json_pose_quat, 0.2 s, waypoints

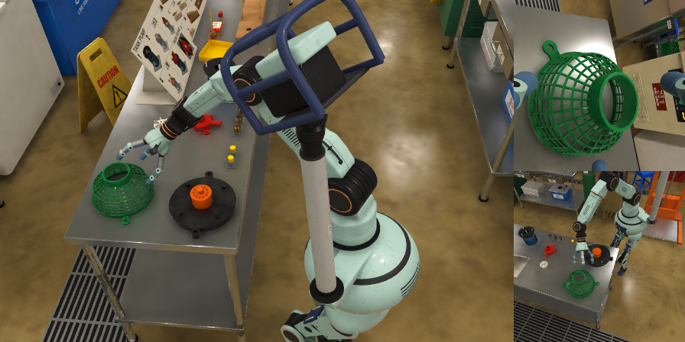R 644 183 983, 42 63 -65, 90 -21 38, 122, tips 0 -69 147, 60 35 147, -59 35 146. Base. Camera -429 855 2169, 45 -53 -72, -80 -60 -5
{"arm": {"position": [0.644, 0.183, 0.983], "rotation": [0.096, -0.664, -0.620, -0.406], "gripper": 0.122, "thumb": [0.000, -0.069, 0.147], "index": [0.060, 0.035, 0.147], "middle": [-0.059, 0.035, 0.146]}, "base": [0.000, 0.000, 0.000]}

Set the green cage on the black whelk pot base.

{"arm": {"position": [0.688, 0.202, 0.990], "rotation": [0.099, -0.658, -0.621, -0.414], "gripper": 0.121, "thumb": [0.000, -0.070, 0.146], "index": [0.060, 0.034, 0.147], "middle": [-0.059, 0.034, 0.146]}}
